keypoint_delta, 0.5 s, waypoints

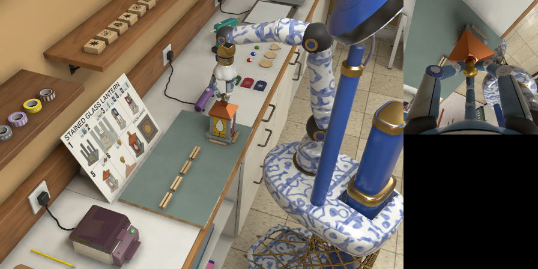R 91 1010 1403, 0 100 0, 97 0 -26, 22, tips 0 -19 146, 16 9 146, -17 9 147. Base. Camera 1230, 0 65 76, 100 0 0

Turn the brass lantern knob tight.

R500499500515499499485499501t500506498i492497496m508495496 B500500500
